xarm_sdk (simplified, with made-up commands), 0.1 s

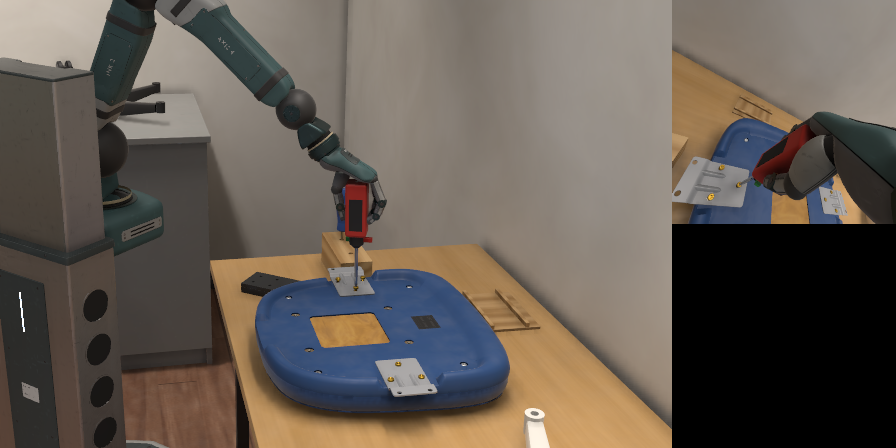R 260 -479 224, 2 -3 -100, 35 -94 3, 36, tips 16 21 124, 22 71 125, 5 72 125. Base. Camera -1139 -1267 787, 81 48 -34, 52 -85 3
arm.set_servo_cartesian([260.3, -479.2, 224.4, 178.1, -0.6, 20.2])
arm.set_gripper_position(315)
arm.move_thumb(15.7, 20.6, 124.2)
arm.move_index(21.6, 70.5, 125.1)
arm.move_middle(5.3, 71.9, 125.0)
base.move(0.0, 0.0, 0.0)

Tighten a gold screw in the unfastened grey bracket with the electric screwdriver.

arm.set_servo_cartesian([260.2, -478.8, 222.5, 178.3, -0.7, 20.3])
arm.set_gripper_position(180)
arm.move_thumb(18.5, 58.5, 110.2)
arm.move_index(20.0, 44.7, 116.0)
arm.move_middle(4.7, 57.7, 120.1)
